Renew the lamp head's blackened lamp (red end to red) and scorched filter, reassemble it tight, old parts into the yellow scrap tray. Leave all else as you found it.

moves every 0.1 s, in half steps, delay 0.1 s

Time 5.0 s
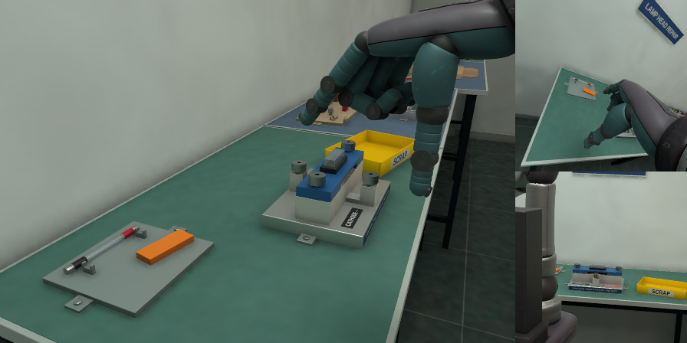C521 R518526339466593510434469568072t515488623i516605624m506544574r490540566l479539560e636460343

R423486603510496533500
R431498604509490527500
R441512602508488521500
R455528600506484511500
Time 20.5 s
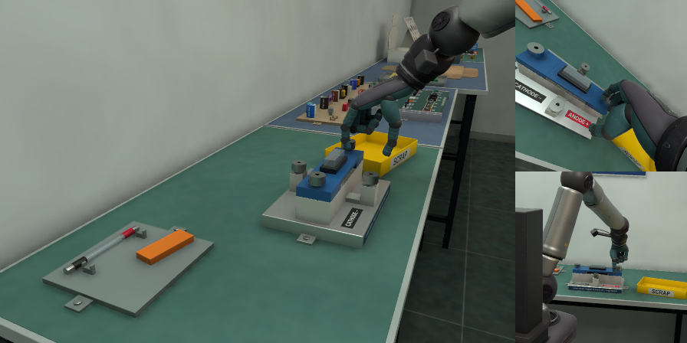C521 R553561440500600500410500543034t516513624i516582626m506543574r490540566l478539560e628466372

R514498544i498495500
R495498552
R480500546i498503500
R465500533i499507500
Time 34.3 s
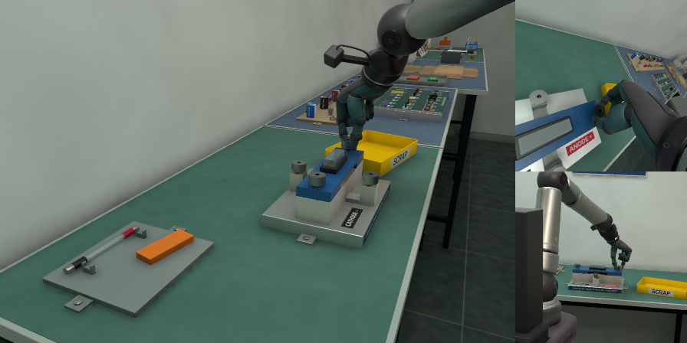C521 R543560448501600499458501591008t516530624i515564626m506544563r490542557l478541552e606467363

R502492500500442502500
hold
hold
hold
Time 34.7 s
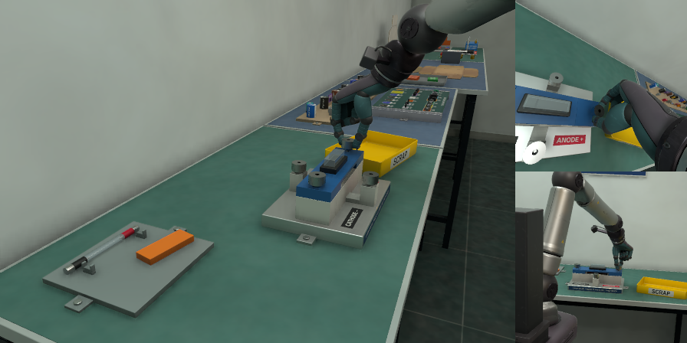C521 R543560448501600500431500573009t516530624i515564626m506545563r490542556l478542551e613467369

hold
R502494498498470500500
R502494498498440500500
R502492500498414500500
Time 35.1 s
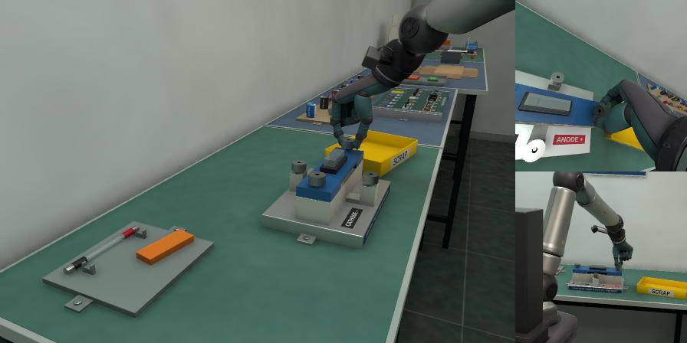C521 R543560448501600500429500570009t515531624i515564626m506545563r490542556l478542551e614467370

R502492500498400502500
R502492500498388502500
R502492498496380503500
R502492500496394503500
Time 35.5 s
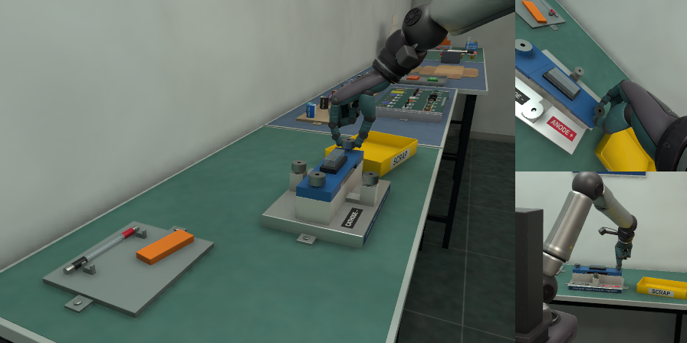C521 R543560448501600501401501512009t515531624i515564626m506545563r490542556l478542551e625475389

R504492499496432503500
R504492497498468502500
hold
hold
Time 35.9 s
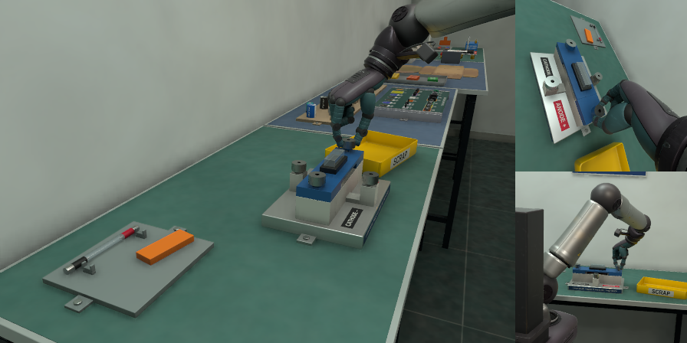C521 R543560448500600500404500472009t515531624i515564626m506545563r490542556l478542551e625481397

hold
R502492498500462500500t501517494i504479492r500501500
R502492498500420500500
R502492500500390500500
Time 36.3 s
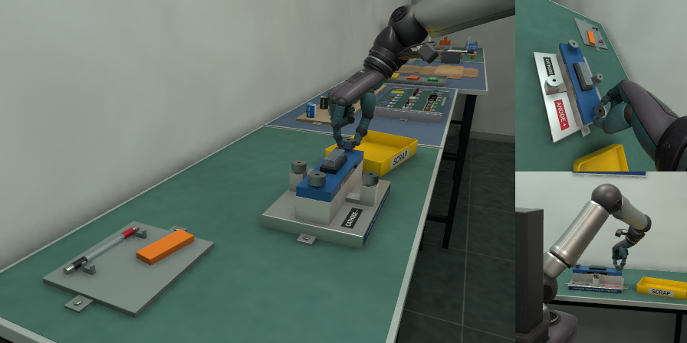C521 R543560448500600501408500461009t514531624i515564626m506545563r490543556l478542551e624485402

R502492500500382498500
R504492499500380498500
R504492497500388498500
R504492497498422498500
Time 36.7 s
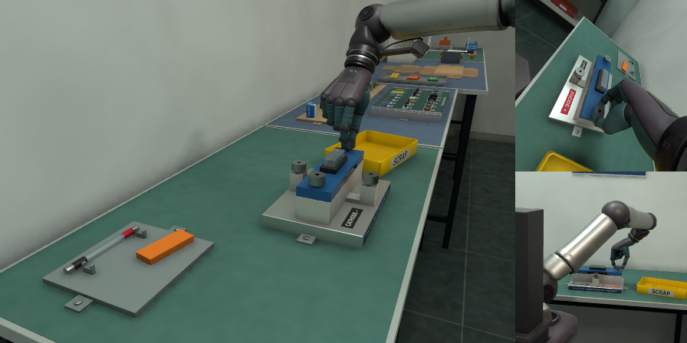C521 R543560448499600501457500410009t514531624i516564626m506545563r490543556l478542551e611501413

R504492497500460498500
Rt503518494
hold
hold
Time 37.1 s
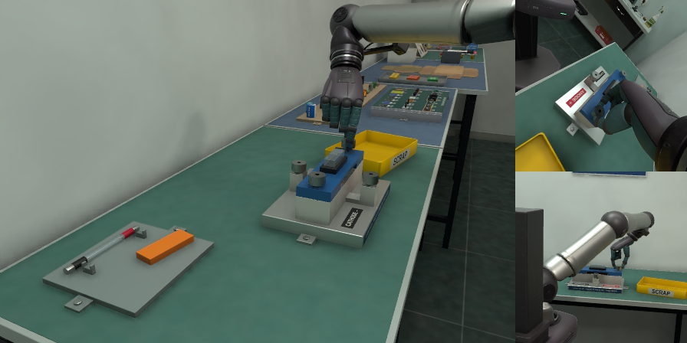C521 R543560448500600500481500402009t514530624i516564625m506545563r490543556l478542551e606504413

R504496499t503514496i502484495
R504500499500508500500t501505499i501495499
R504500499500542500500t500499500i500501500
R504500499500580500500t500497500i500503500
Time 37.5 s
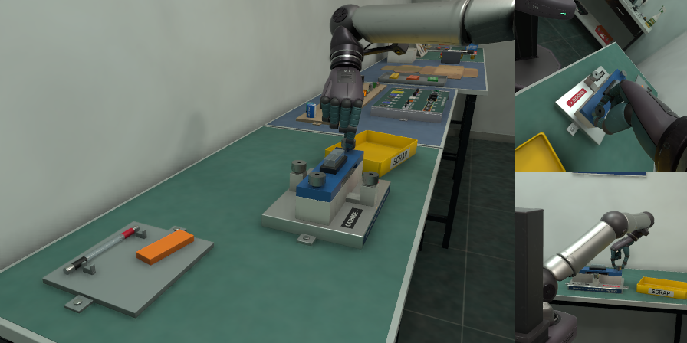C521 R543560448500600500479500402010t514530624i516565626m506545563r490543556l478542551e606504413

R504500499500610500500t500495500i500505500
R502500498500620500500t501494500i499504499m500499505r500498503l500498504
R502500498500624500500t501496500i499503499m500498507r500497504l500499503
R502500498500624502500i499501500m500498508r500498506l501498506
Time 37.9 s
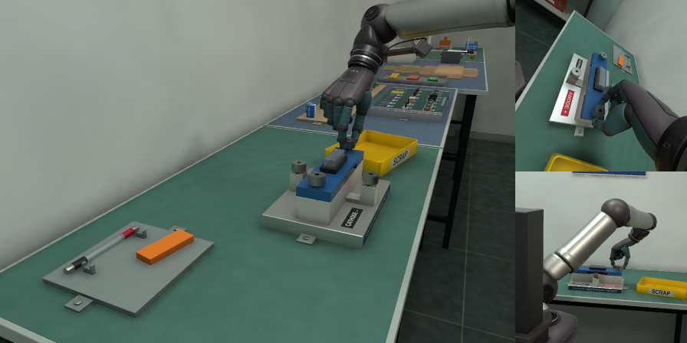C521 R543560448501600500426501432017t514524624i516570625m506544565r490542558l478540553e619493409

R502502498500624502500m500500506r500500504
R502502498500624502500i500499500m500501504r500500503l500500503
R504502497500624502500m500500502r500500502l500500502
R504500497500622502500m500500502r500500502l500500502
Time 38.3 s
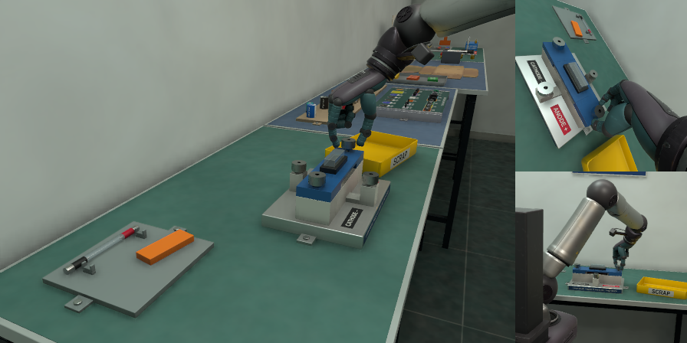C521 R543560448501600500400501499018t515524624i515571625m507543573r490541563l478540557e625478394

R504500497500614502500r500500502
R504500499500602502500r500500502
R504500499502594502500
R502498500502590500500
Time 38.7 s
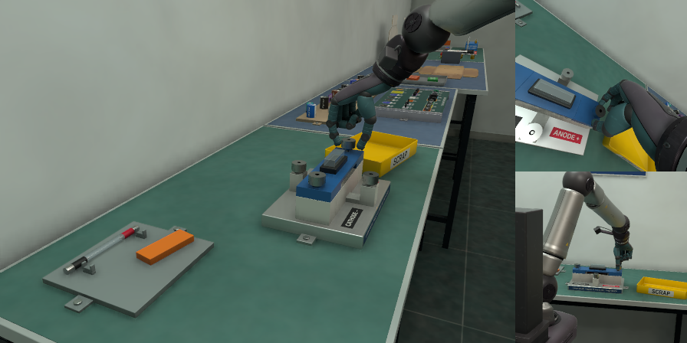C521 R543561448501600499425501566018t515524624i515570625m507543574r490540565l478539559e616468372

R502496498502586500500
R502498500502588500500
R504498499502596502500
R502498502502604500500
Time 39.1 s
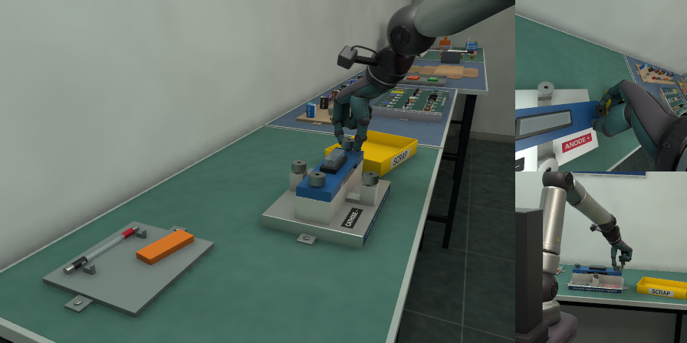C521 R543561448500600499469501595018t515524624i515570625m507543574r490540566l478539559e601468360

R502496502502612500500
R502498502502618500500
R504498499502622500500
R504500499502614500500
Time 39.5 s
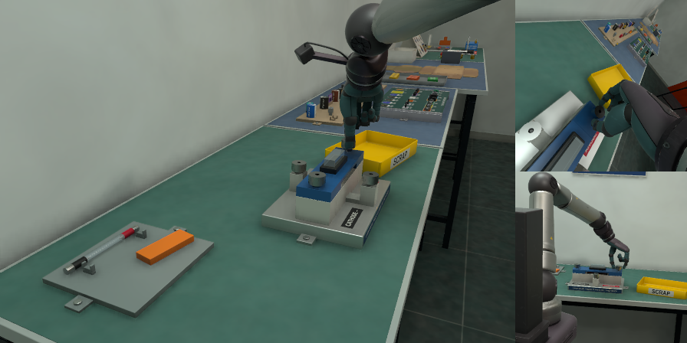C521 R543560448499600499536501593018t515524624i515570625m507543574r490540566l478539559e583477353

R504500499502578498500
hold
R504500499
hold
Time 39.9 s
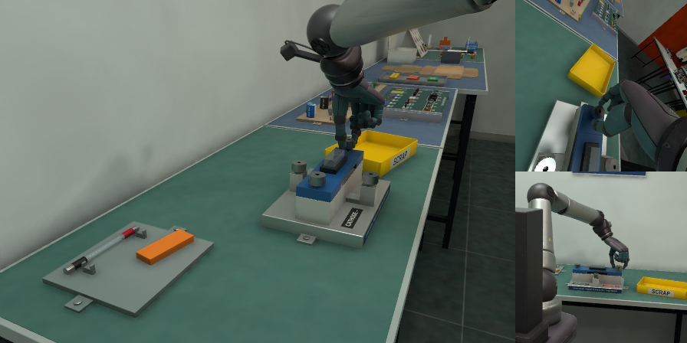C521 R543560448500600500565500576018t515524624i515570625m507543574r490540566l478539559e575483355

hold
Rt501505500i500496500
hold
Ri500496500
Rt500504500i500496500
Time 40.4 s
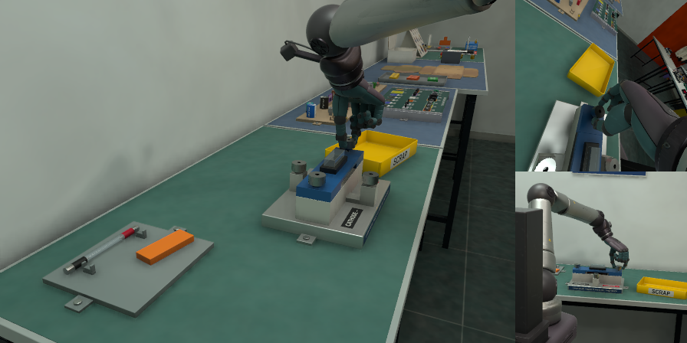C521 R543560448500600500565500576013t515527624i515567625m507543574r490540566l478539559e575483355

Rt500499500i500496500
Ri500498500
Rt501508498i501493498m500500499r500500499
Rt501516496i502486496m500500497r500500497l501500497
Rt502521494i503481494
Ri503482494m500500497r500500497
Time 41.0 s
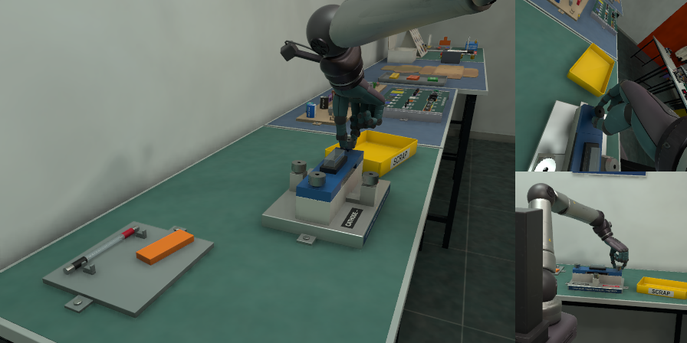C521 R543560448500600500565500576010t515529624i515564625m507543572r490541564l479539558e575484355

Rt501520494i503481493m500500497r500500497l501500498
Rm500500497l500500498
R502498500500492500500m500500497r500500497l500500498
R502496500500456500500m500500497r500500497l500500498
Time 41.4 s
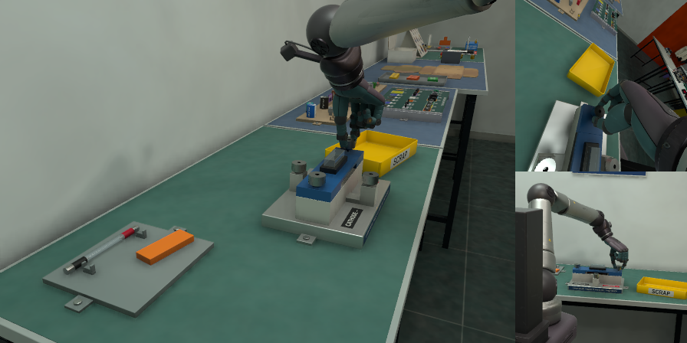C521 R543560448500600500565500576009t515529624i515563625m507543569r490540561l479539555e575483355

R502494500500418502500
R504492499500390502500m500500497r500501497l500501498
R504492499500382502500
R502492500500384500500
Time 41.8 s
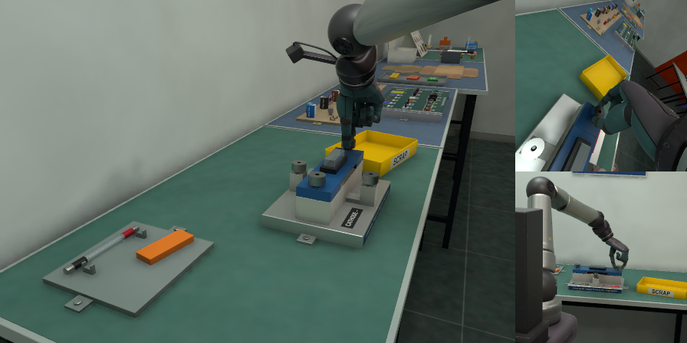C521 R543560448500600499523500597009t515529624i515564625m507543566r490541558l479540553e589473354

R502494500500390500500m500501498r499501499l500501499
R502494500500398502500
R504494499500406502500
R504492499501416504500m500501499r500502499l500501499
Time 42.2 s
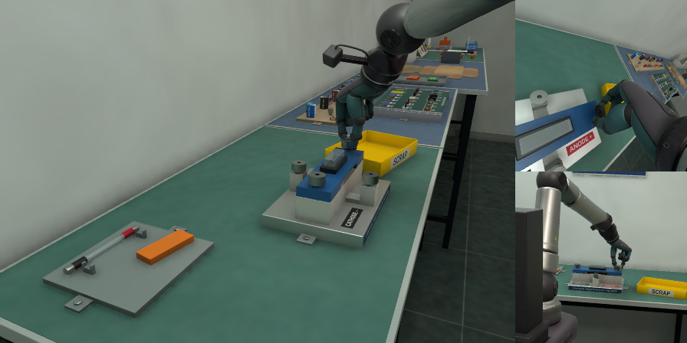C521 R543560448501600499458501591009t515530624i515564625m507544563r490542556l478541551e606468363

R502492500500442502500
hold
R502492500500490502500
hold
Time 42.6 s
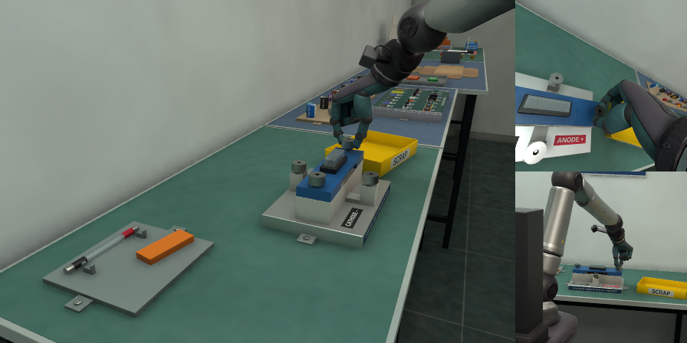C521 R543560448501600500432501573009t515530624i515564625m507545563r490543556l478542551e613467369

R502492500500500502500
R502494500500496500500
R502494500500470500500
R502494500500440500500
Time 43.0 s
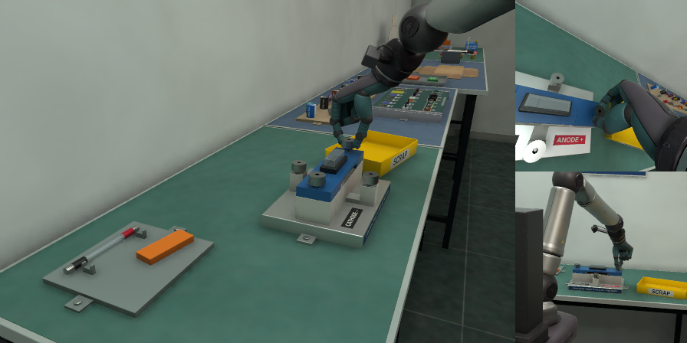C521 R543560448500600500430500572009t515530624i515564625m507545563r490543556l478542551e614467370

R504498499500414500500
R502500500498396500500
R502498500498384502500
R502498500498380502500
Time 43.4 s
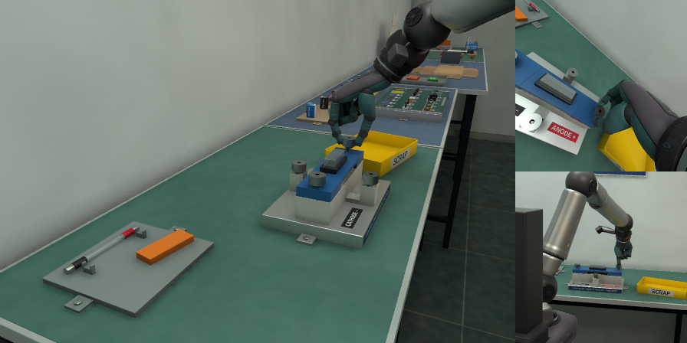C521 R543559448502600500404501528009t514530624i515564625m507545563r490543556l478542551e623472385

R502498500498396502500
R502500500498436502500
R504500499498472500500
hold
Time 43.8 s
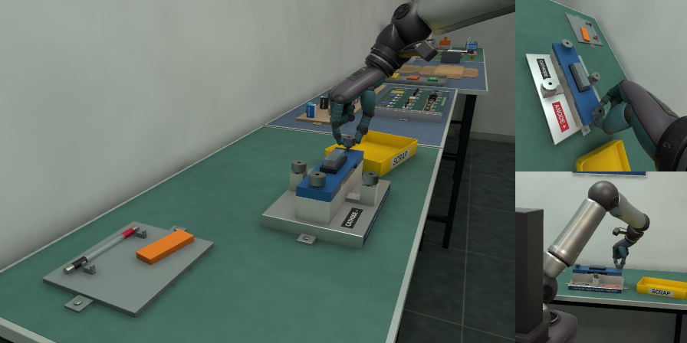C521 R543559448500600501403500475009t514530624i515564625m507545563r490543556l478542551e625480396

hold
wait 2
R500498498
R499498496t503519494
R499498494
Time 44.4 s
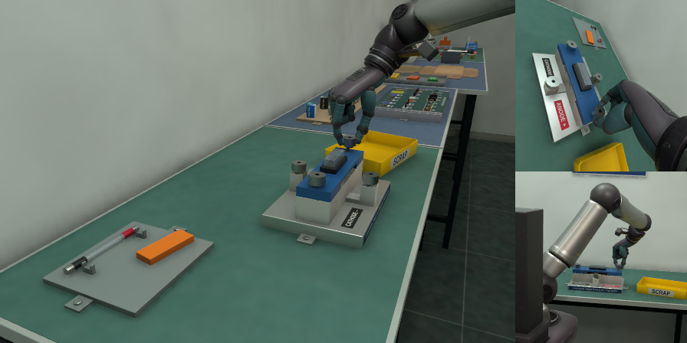C521 R543559448500600500404500472009t514530624i515564625m507545563r490543556l478542551e625480397

hold
hold
hold
R497482507500506500500
R491470518500514500500
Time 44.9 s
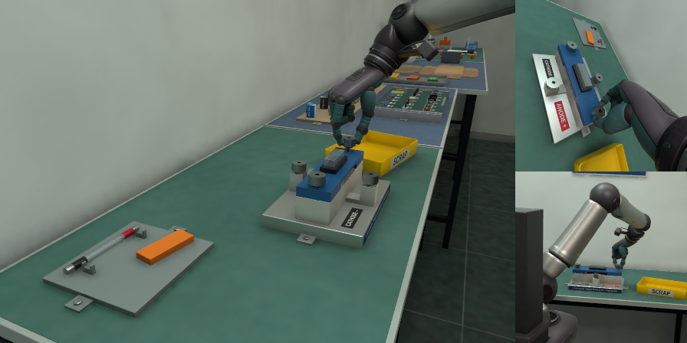C521 R543559448500600500404500473009t514530624i515564625m507545563r490543556l478542551e624480397

R477472541500532500500
R464490559500546500500
R456514573500558502500
R455532577502560502500
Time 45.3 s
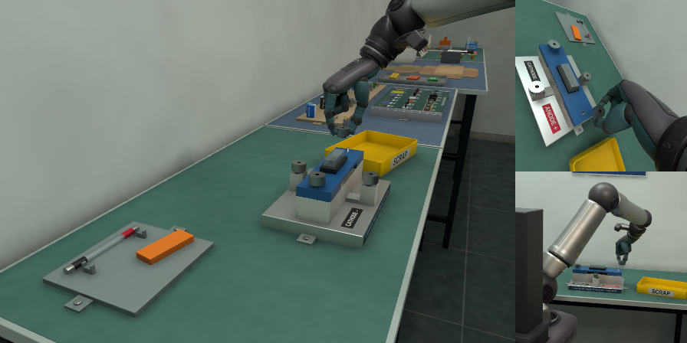C521 R540555454500600499401500488009t515530624i515564625m507545563r490543556l478542551e622480397

R459550575502560500500
R460562570502556500500
R464576561502550500500
R470584550502542502500
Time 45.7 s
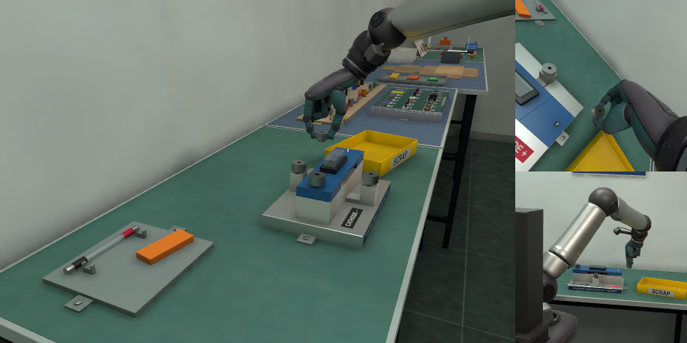C521 R531565469500600499404501527009t515530624i515564625m507545563r490543556l478542551e610487400

R480582534502528502500t504519494
R489570520502518500500
R497550509
R500530502
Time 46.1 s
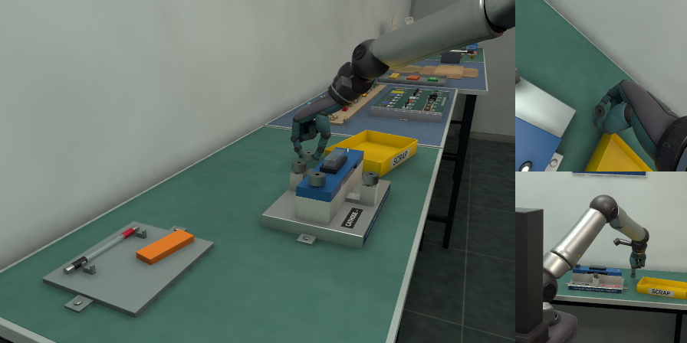C521 R527577475500600500409500542009t516530624i515564625m507545563r490543556l478542551e606491403

R502514498
hold
R502500498
hold
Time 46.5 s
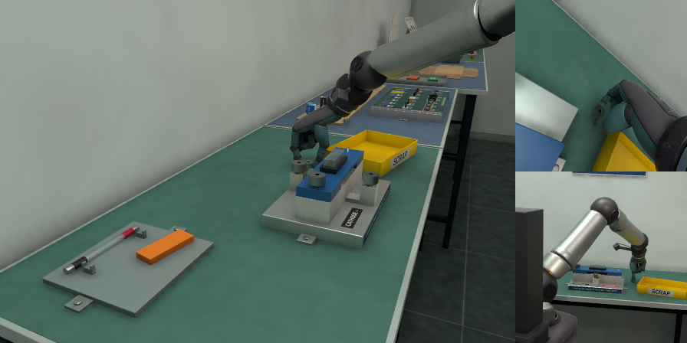C521 R527582475500600500410500544009t516530624i515564625m507545563r490543556l478542551e605493404

hold
R500494500t501510497i501490497
R500490500t500499500i500499500
Rt500498500i500502500
Rt500496500i500504500
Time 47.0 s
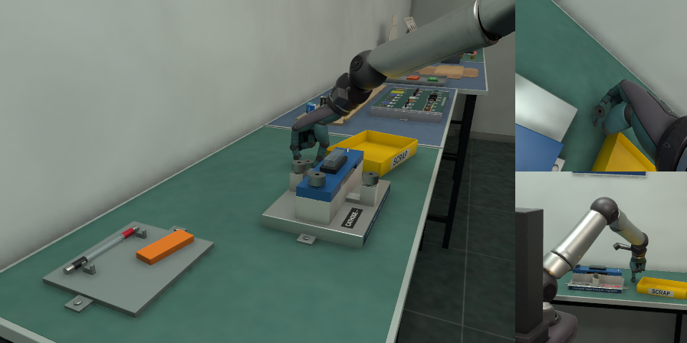C521 R527581475500600500410500544012t516528625i515565625m507545563r490543556l478542551e605493404

Rt500490500i500511500m500500502r500499502l500499501
Rt500490500i500510500m500499507r500496504l501497503
R502498498t500493500i500506500m500498507r500499505l500499504
Rt500498500m499499508r500499503l501498504
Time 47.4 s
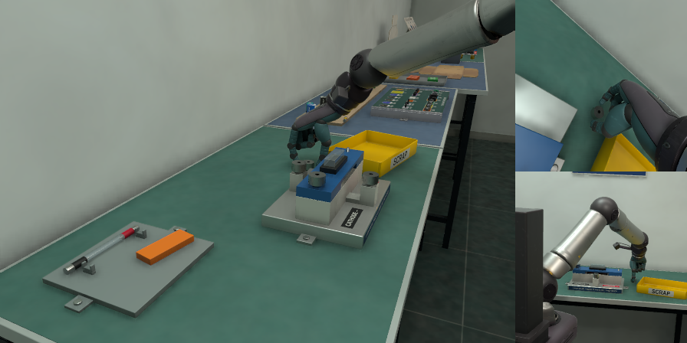C521 R527581475500600500410500544025t516519625i515575625m507544567r490541558l478540553e605492404

R502492498m499500505r500500506l501499506
R501472494500502502500
R501448486500508502500m500500502r500499505
R499426462500522500500r500500502
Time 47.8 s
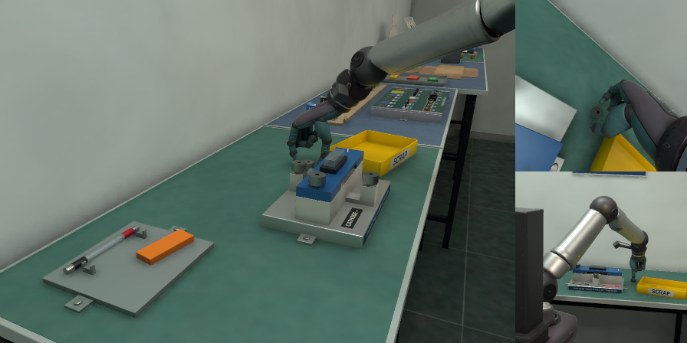C521 R527578475500600500410500544026t515518625i515575625m506544573r490541565l479539559e605492403

R497418438500536500500
R495422416500548498500
R495432407500556500500
R496442401500560500500
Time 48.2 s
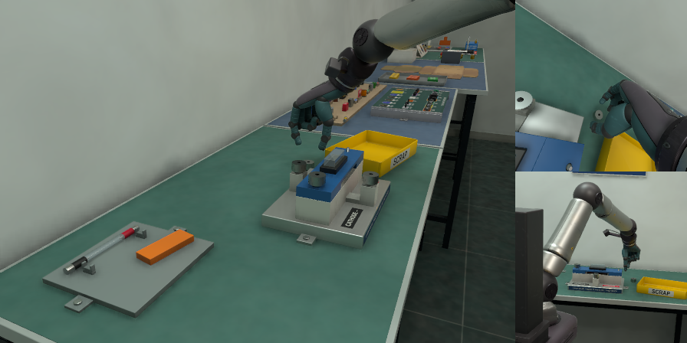C521 R526564462500600500425500566026t515518625i515575625m506543574r490540566l479539559e601477383

R496448399500562500500
R496454397500562500500
R496458397500564498500
R495464395500564498500
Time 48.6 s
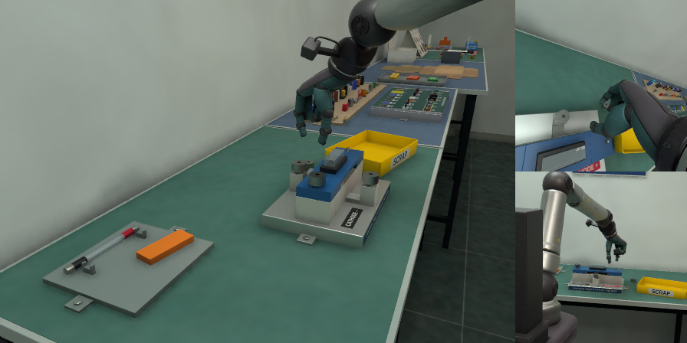C521 R525556446499600500451500587026t515518625i515575625m506543574r490540566l479539559e596472364

R495468395500566498500
R495474393502566500500
R495480393502566498500
R497492391500566498500
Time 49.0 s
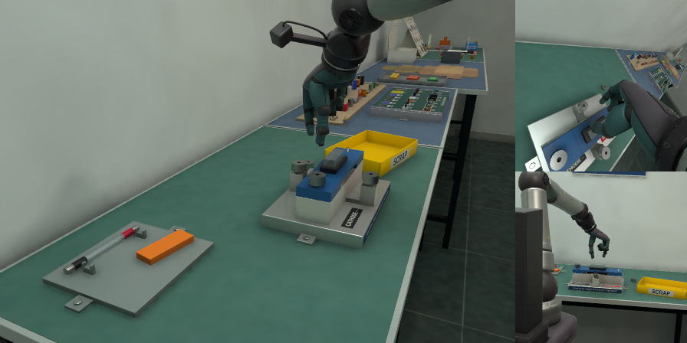C521 R524551425499600500493500600026t515518625i515575625m506543574r490540566l479539559e592471342

R495504395500564498500
R495528405500558498500
R496546423500548498500
R499552451500530498500
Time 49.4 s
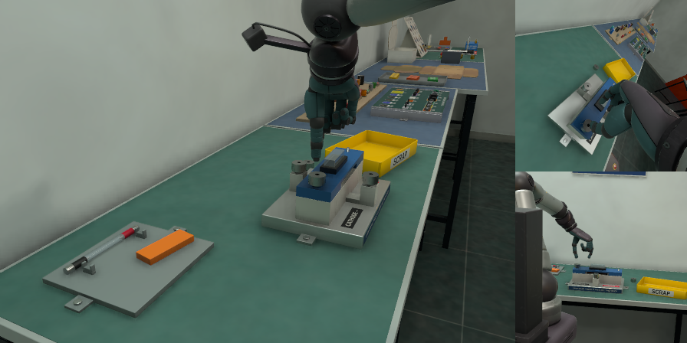C521 R523553410499600500525500597026t515518625i515575625m506543574r490540566l479539559e589473334

R502544479
R503526495
hold
hold
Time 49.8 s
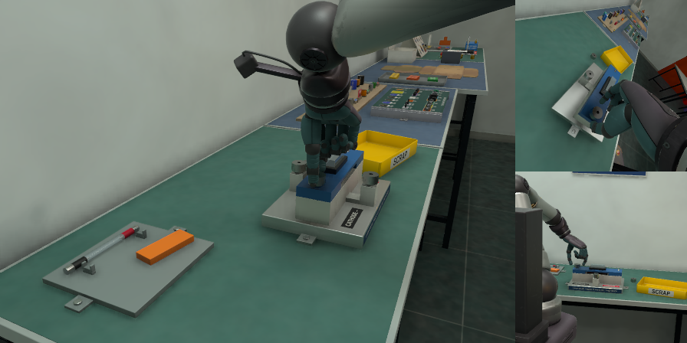C521 R522560406500600500534500594026t515518625i515575625m506543574r490540566l479539559e584477330

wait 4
R504498501
hold
hold
hold
R502504502t500505500i500495500
R502510502
Rt500505500
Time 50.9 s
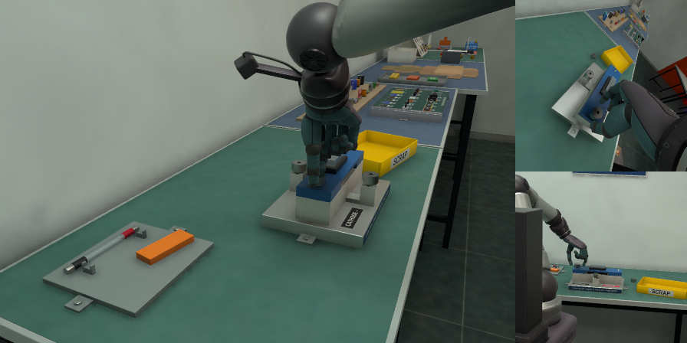C521 R523560406500600500534500594025t516519625i515575625m506543574r490540566l479539559e584477330

Rt500505500i500495500
R504500499
Rt500505500i500495500
Rt499500500i500495500
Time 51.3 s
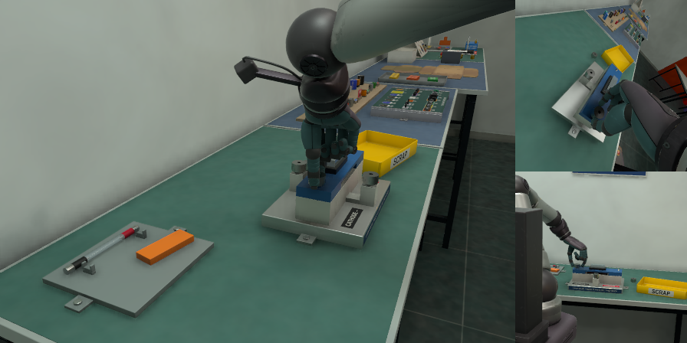C521 R523561406500600500534500594015t516525625i515568625m506543574r490540566l479539559e583477330

Ri500495500
R502498502i500495500
Ri500497500
Rt500507499i500495499
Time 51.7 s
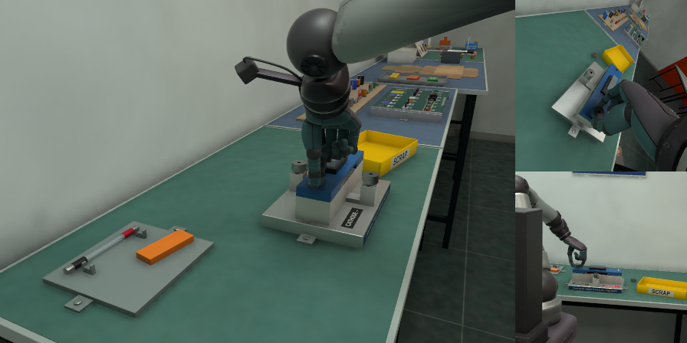C521 R523561406500600500534500594014t515525625i515563626m506543574r490540566l479539559e583477330

Rt501513497i501490497m500500497r500500497l500501498
Rt501517496i502486495l501500497
R502498500500494500500t502518495i503484494m500500497r500500497
R502498502500460500500t503522493i504480492m500500497r500500497l501500498
R502498500500420500500i504480492m500500497r500500497l500500498
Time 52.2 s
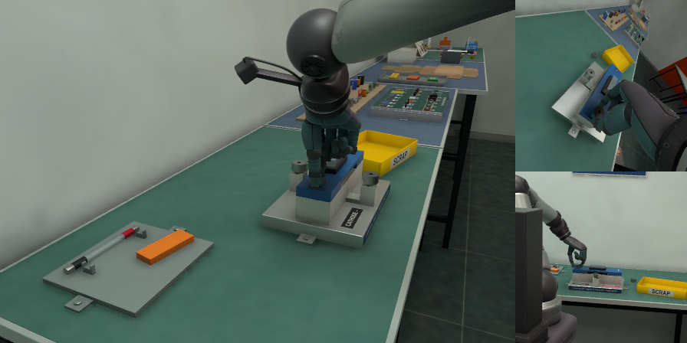C521 R523561406500600500532500595010t514527624i516562625m506544571r490540563l479539557e585476331

R504498499498392500500t502523493i503478492m500500497l500500498
R502498500500388500500t502523493m500500497r500500497l500500498
R502498500500420502500m500500497l500501498
Ri504478491m500500497r500501497l500501498
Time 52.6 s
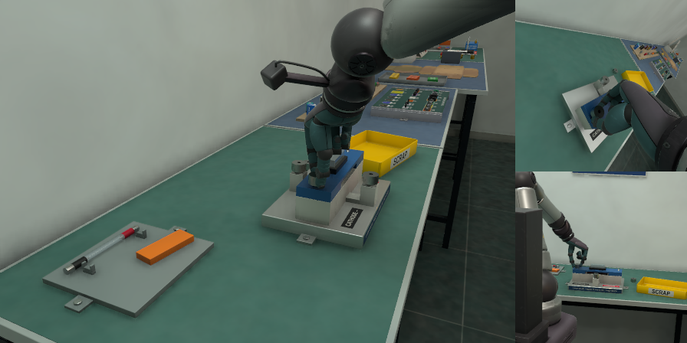C521 R523561406501600499480501598009t516528624i515562625m506544568r490540560l479539554e596469335

R504498499
R504498499500498500500t499515495i503484494m500500497l500501498
Rt498509498i502490497m500501498r499501498
R504498499500494500500i502489497l500501499
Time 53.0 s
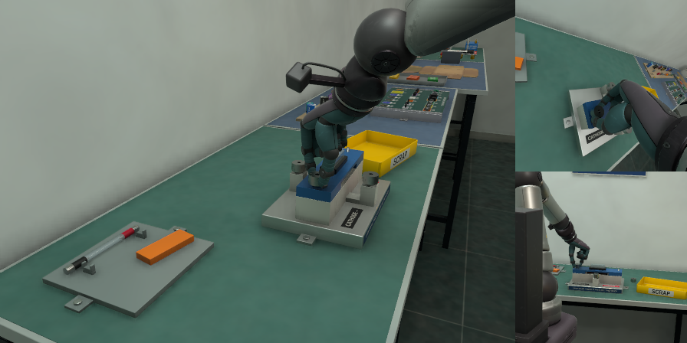C521 R523561406500600500462500593009t517529624i515562625m506544564r490541557l479540552e600467338

R502498500500468500500m500501499r499501499l500501499
R504500499498440500500t498511497i502487496r500502499
R504500499498422500500t499514496i503483494
R504498499500420500500t499516495i503481493r500501500
